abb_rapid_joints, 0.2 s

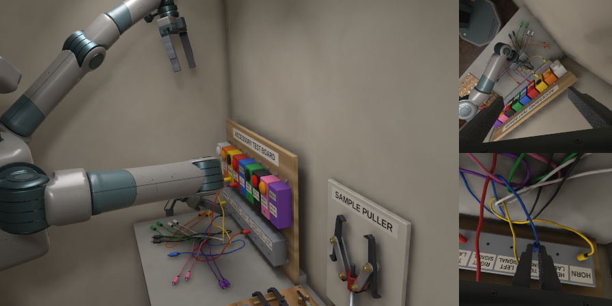R joints 85 8 -109 94 -148 92 -64, 742 -25 950, 76 -28 -58, 34 94 -1, 12. L joints 138 -16 136 27 57 111 126, 698 89 1485, 13 -19 -97, 82 57 0, 128. Torso joints 753. Base. Camera -49 -1100 1572, 59 76 -28, 78 -62 -6
T_ROB_R: MoveAbsJ [84.8,7.9,-109.2,93.8,-147.8,92.5,-64.4], vmax, fine, tool0;
T_ROB_R: g_MoveTo 12.3;
T_ROB_L: MoveAbsJ [137.5,-16.3,135.6,27.4,57.0,110.6,126.1], vmax, fine, tool0;
T_ROB_L: g_MoveTo 128.0;
Set_torso [753.1];
Set_base [0.0,0.0,0.0];

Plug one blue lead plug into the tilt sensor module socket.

T_ROB_R: MoveAbsJ [84.9,8.4,-108.9,92.4,-147.6,90.6,-65.4], vmax, fine, tool0;
T_ROB_R: g_MoveTo 0.4;
Set_base [-0.1,0.0,0.0];
